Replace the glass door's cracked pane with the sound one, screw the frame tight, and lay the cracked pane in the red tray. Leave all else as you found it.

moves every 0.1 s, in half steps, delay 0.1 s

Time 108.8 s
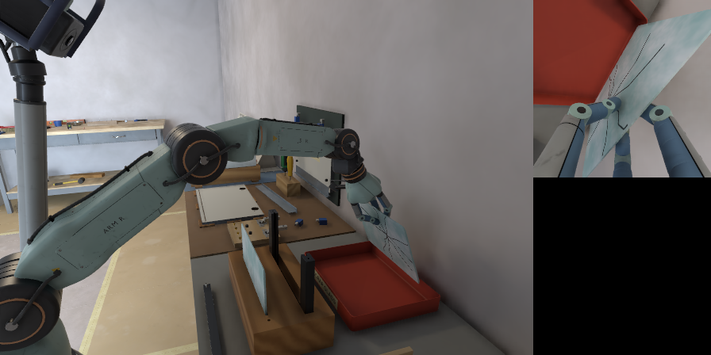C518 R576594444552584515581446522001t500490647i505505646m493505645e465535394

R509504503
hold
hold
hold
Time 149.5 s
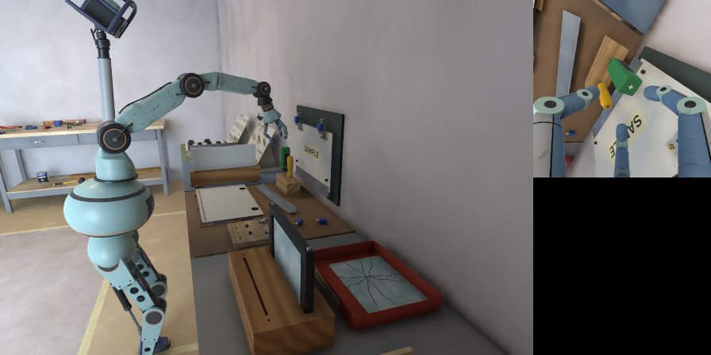C518 R517574649536593509590463524066t500459647i536520647m465520646e419510600

R514504507502500494500
hold
hold
hold
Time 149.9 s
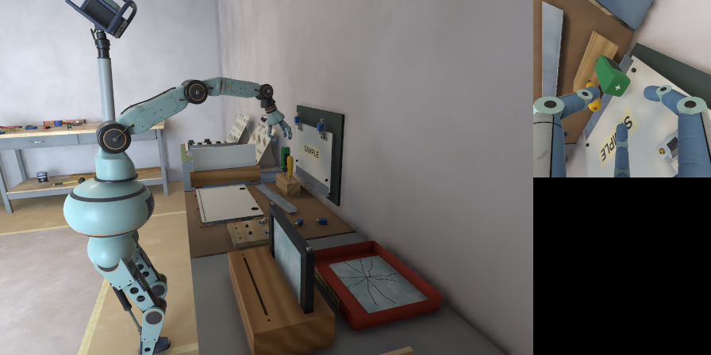C518 R521575651539591511588459523066t500459647i536520647m465520646e421514601

R502500505510520502500
R503498510520542503500
R504498512526554503500
R504498512528556504500
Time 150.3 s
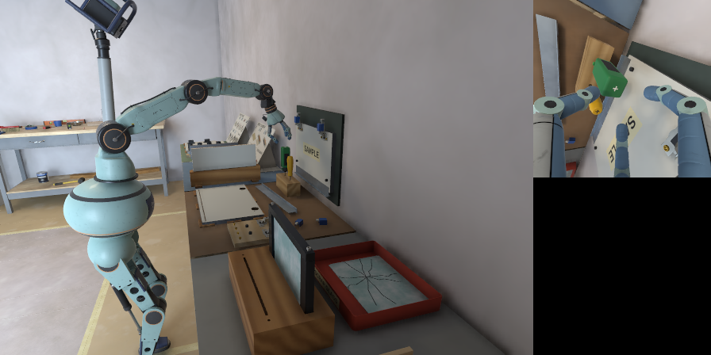C518 R521575652540591511591459506066t500459647i536520647m465520646e421515602

R503498514528556504500
R503498514528558504500
R503498514528558504500
R503498514529558502500
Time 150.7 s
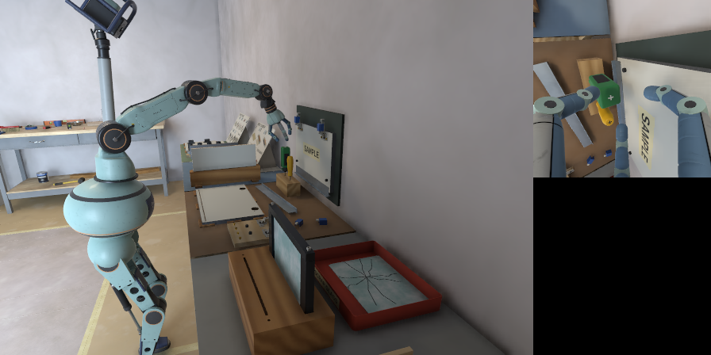C518 R522575655543590513585466460066t500459647i536520647m465520646e420515603

R503496514529558502500
R503496514531558503500
R503498514528554504500
R502498511524548505500
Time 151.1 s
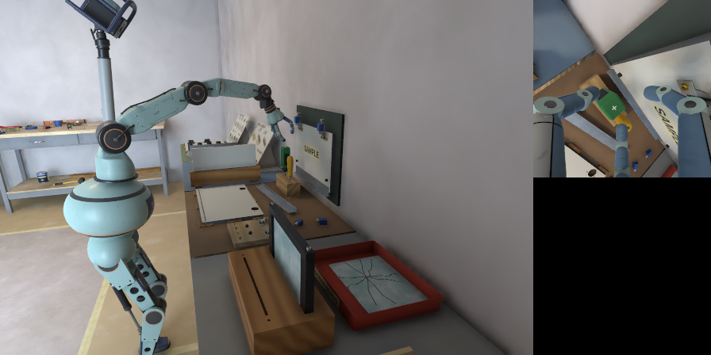C518 R523574658546588513559481422066t500459647i536520647m465520646e420516604

R502500507515530501500
R501500503504510500500
hold
hold
